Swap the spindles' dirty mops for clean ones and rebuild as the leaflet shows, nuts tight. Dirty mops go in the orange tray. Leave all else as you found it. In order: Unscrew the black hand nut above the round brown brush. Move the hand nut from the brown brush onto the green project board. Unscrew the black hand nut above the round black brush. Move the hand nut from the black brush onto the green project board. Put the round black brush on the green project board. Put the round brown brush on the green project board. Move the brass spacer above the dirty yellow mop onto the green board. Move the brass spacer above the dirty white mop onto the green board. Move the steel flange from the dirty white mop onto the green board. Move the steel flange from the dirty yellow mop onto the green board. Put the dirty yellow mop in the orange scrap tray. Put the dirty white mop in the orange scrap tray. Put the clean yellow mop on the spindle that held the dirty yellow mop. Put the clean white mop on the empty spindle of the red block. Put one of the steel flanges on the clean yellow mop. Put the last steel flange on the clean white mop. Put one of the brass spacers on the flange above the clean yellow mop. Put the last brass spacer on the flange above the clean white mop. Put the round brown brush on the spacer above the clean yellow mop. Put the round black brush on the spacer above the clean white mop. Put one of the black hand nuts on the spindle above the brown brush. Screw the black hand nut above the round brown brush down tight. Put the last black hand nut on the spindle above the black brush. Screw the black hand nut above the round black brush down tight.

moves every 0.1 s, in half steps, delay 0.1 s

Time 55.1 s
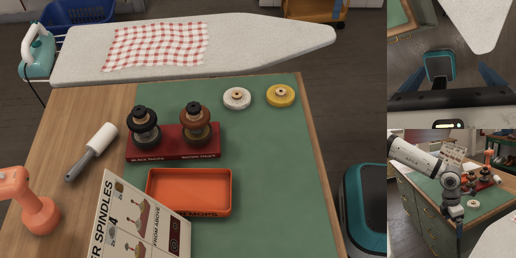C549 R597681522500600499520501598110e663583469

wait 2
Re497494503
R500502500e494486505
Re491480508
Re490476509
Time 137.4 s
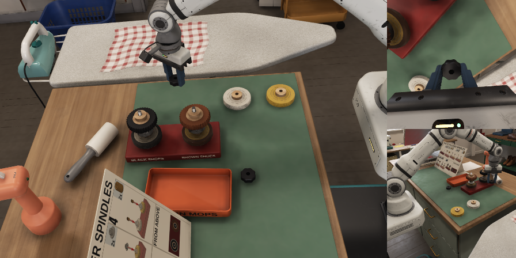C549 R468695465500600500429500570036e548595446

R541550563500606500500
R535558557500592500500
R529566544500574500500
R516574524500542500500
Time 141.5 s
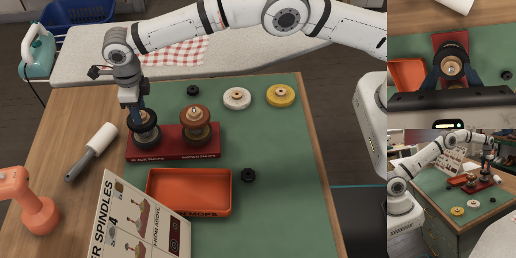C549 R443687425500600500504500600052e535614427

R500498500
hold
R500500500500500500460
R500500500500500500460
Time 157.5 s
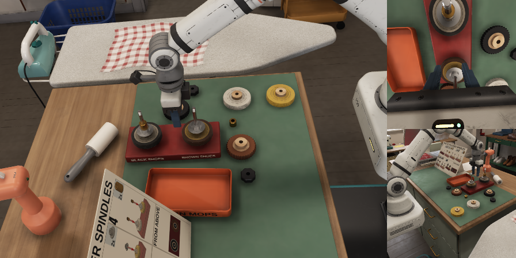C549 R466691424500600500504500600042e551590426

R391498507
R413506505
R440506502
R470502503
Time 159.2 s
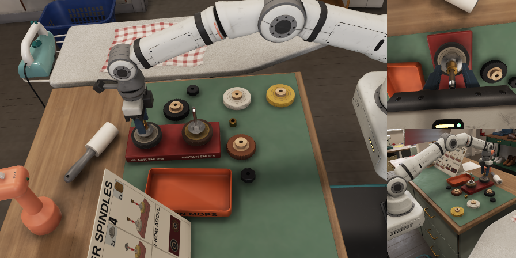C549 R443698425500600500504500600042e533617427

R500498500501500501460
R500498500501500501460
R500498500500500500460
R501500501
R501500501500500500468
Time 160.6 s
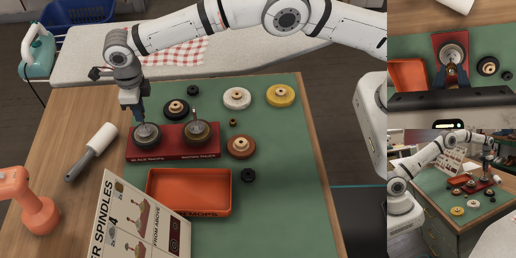C549 R443685425500600500504500600021e535614427

R503446543
R503486575
R503520596
R505556595
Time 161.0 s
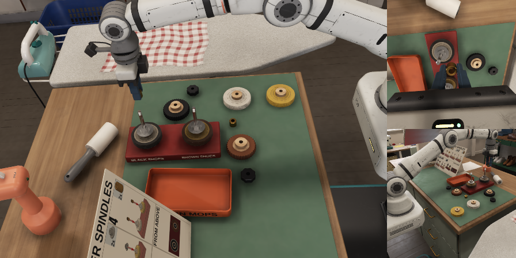C549 R444676436500600500504500600021e536611431

R503582578
R502598562
R501604555
R500602545
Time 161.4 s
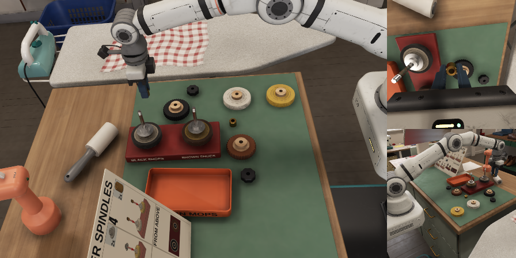C549 R444694452500600500504500600021e535615440

R502600533
R502590517
R501580507
R500558503
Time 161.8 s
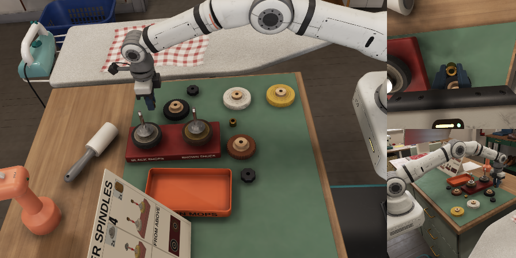C549 R444714458500600500504500600021e532624444

R500538500
R500516500
hold
hold
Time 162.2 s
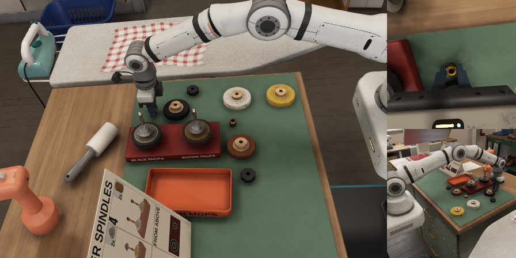C549 R444721458500600500504500600021e530629444

R501500499500500500527
hold
R501498499
R500492500
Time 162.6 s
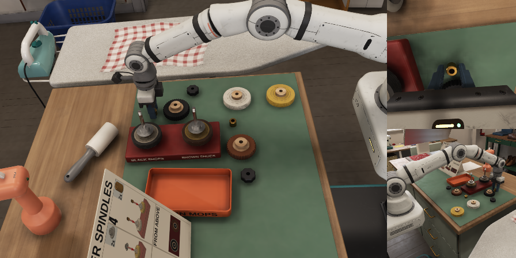C549 R444721458500600500504500600035e530628444

R500472500
R501446499
R508418488
R516404473
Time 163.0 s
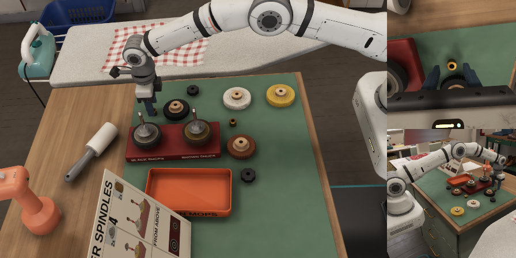C549 R445713458499600500504500600048e531625444

R525410448
R535428428
R542452412
R545468406
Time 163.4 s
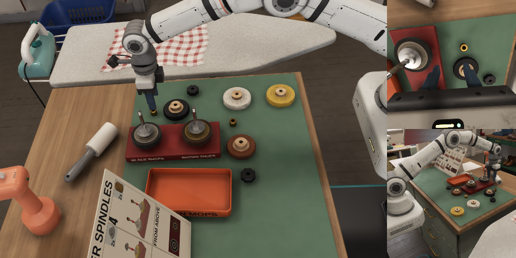C549 R450696446499600501505500600048e537610439

R535482407
R516490416
R475502442
R439508468
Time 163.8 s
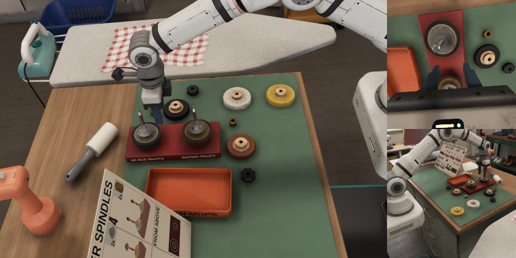C549 R456693429499600501505499600048e543600429

R434510489
R450508499
R476502500
hold
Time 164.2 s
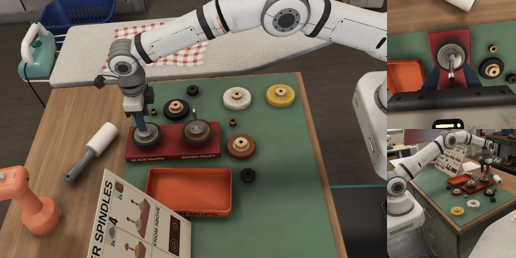C549 R444695425500600501504499600048e535614427

hold
hold
R499514501
R499528501
R499534501
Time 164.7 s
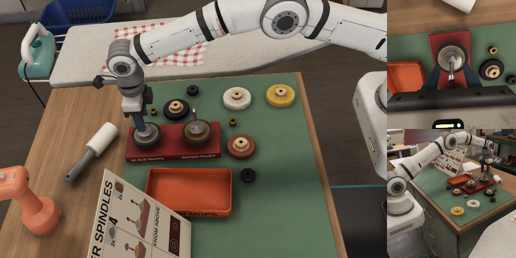C549 R443695425500600500504500600048e534616427

R500526500
R500516500
R500506500
hold
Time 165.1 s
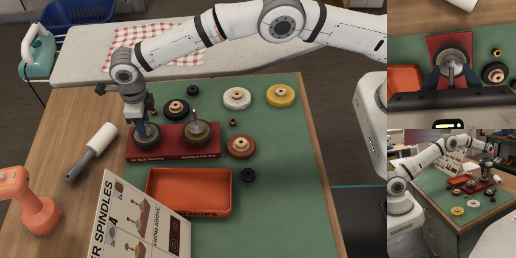C549 R443701425500600500504500600048e533618427

hold
R501498499500500500460
R501500499500500500460
R500500500500500500460
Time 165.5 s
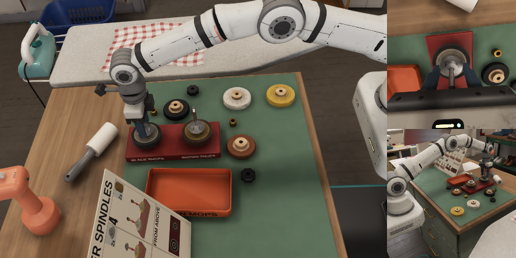C549 R443701425500600500504500600048e533618427

hold
R501498501500500500462
hold
hold
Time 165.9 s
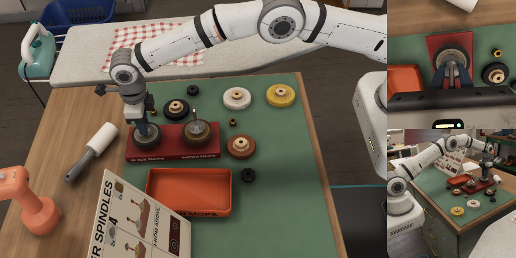C549 R443701425500600500504500600027e533618427

hold
R500494500
R500474500
R500446500
R501416499
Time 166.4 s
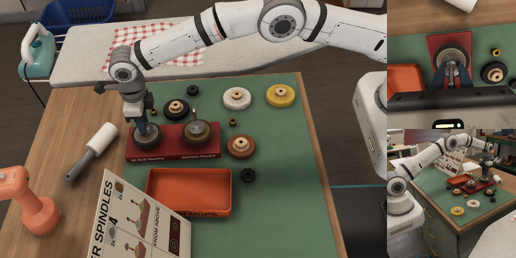C549 R443698425500600500504500600027e533617427

R503400500
R505402503
R514416509
R538448528
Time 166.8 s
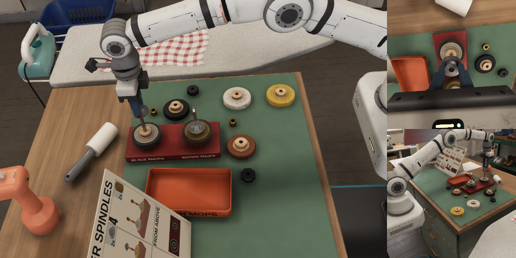C549 R443679426500600500504500600027e536611427

R561478547
R578510559499500499500
R580532562
R578552559
